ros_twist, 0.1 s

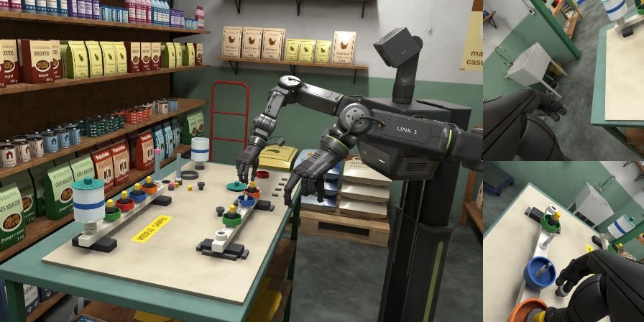R 521 -109 136, 0 0 -100, 77 64 0, 28, tips 14 20 104, 20 61 105, 5 61 105, -8 34 55, -18 33 50. L 527 410 265, 0 0 -100, -98 -21 0, 69, tips 13 2 105, 20 -80 105, 5 -80 105, -8 -33 55, -18 -33 50. Base. Camera 874 1226 598, -23 -93 -28, -97 22 5

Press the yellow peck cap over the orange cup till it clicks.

right_twist: {linear: {x: -0.003, y: -0.005, z: -0.005}, angular: {x: 0.00, y: 0.00, z: 0.00}}
right_gripper: {position: 0.041}
right_thumb: {thumb_x: 0.000, thumb_y: 0.000, thumb_z: 0.000}
right_index: {index_x: 0.000, index_y: 0.000, index_z: 0.000}
right_middle: {middle_x: 0.000, middle_y: 0.000, middle_z: 0.000}
right_ring: {ring_x: 0.000, ring_y: 0.000, ring_z: 0.000}
right_little: {little_x: 0.000, little_y: 0.000, little_z: 0.000}
left_twist: {linear: {x: 0.000, y: 0.000, z: 0.000}, angular: {x: 0.00, y: 0.00, z: 0.00}}
left_gripper: {position: 0.069}
left_thumb: {thumb_x: 0.000, thumb_y: 0.000, thumb_z: 0.000}
left_index: {index_x: 0.000, index_y: 0.000, index_z: 0.000}
left_middle: {middle_x: 0.000, middle_y: 0.000, middle_z: 0.000}
left_ring: {ring_x: 0.000, ring_y: 0.000, ring_z: 0.000}
left_little: {little_x: 0.000, little_y: 0.000, little_z: 0.000}
cmd_vel: {linear: {x: 0.000, y: 0.000}, angular: {z: 0.00}}
